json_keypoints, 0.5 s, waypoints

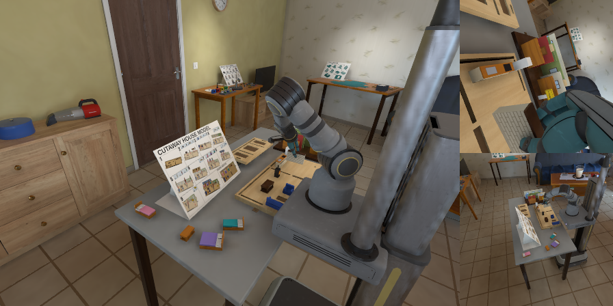R 276 -270 135, -35 -9 -93, 19 -98 2, 9, tips 13 29 104, 20 51 105, 5 50 105. Base. Camera -20 712 637, 50 -73 -46, -82 -58 2
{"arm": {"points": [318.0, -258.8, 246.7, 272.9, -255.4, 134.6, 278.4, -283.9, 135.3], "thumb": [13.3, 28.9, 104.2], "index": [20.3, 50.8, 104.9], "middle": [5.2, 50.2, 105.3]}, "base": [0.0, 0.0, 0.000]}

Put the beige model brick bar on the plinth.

{"arm": {"points": [286.0, -280.2, 168.2, 242.1, -274.7, 56.2, 242.9, -294.7, 56.7], "thumb": [13.3, 42.9, 100.2], "index": [18.2, 42.8, 102.9], "middle": [4.7, 42.7, 102.0]}, "base": [0.1, 0.2, 0.000]}
